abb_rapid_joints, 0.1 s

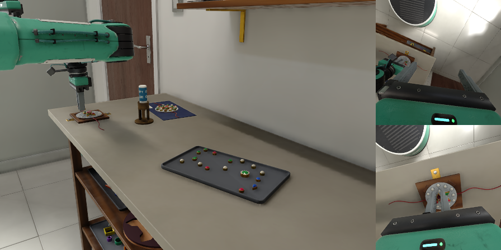R joints 87 -4 -98 76 -92 82 -82, 547 161 847, 0 -1 -100, 29 96 -1, 11. L joints 151 72 -129 120 114 -100 44, 426 392 1111, 0 0 -100, 0 100 0, 110. Torso joints 576. Base. Camera -57 -948 1174, 70 64 -32, 67 -74 0
T_ROB_R: MoveAbsJ [86.7,-4.4,-97.8,76.3,-91.7,82.1,-82.2], vmax, fine, tool0;
T_ROB_R: g_MoveTo 11.1;
T_ROB_L: MoveAbsJ [151.3,72.2,-128.7,119.7,114.3,-99.9,43.7], vmax, fine, tool0;
T_ROB_L: g_MoveTo 110.0;
Set_torso [576.0];
Set_base [0.0,0.0,0.0];

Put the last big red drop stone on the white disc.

T_ROB_R: MoveAbsJ [86.0,-5.3,-98.2,75.1,-92.0,81.7,-85.3], vmax, fine, tool0;
T_ROB_R: g_MoveTo 9.1;
Set_base [0.1,-0.2,0.0];
